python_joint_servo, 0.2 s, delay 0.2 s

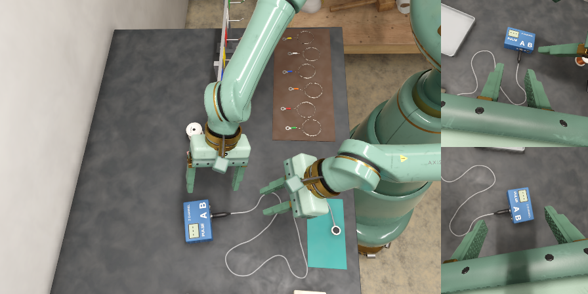R joints 48 4 -57 37 58 -48 -31, 596 -69 192, 42 27 -86, 87 -38 31, 88. L joints 17 1 -33 73 16 -49 24, 517 23 196, 64 -29 -71, -41 -91 1, 33. Torso joints 620. Camera 641 189 931, -13 -40 -91, -86 50 -10
right.servo_j([0.837, 0.061, -0.996, 0.650, 1.012, -0.845, -0.534])
right.gripper.move(0.088)
left.servo_j([0.303, 0.009, -0.580, 1.266, 0.271, -0.864, 0.412])
left.gripper.move(0.033)
torso.move(0.620)

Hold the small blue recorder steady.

right.servo_j([0.820, 0.067, -0.943, 0.694, 0.969, -0.883, -0.517])
left.servo_j([0.292, -0.006, -0.552, 1.284, 0.267, -0.881, 0.389])
torso.move(0.577)
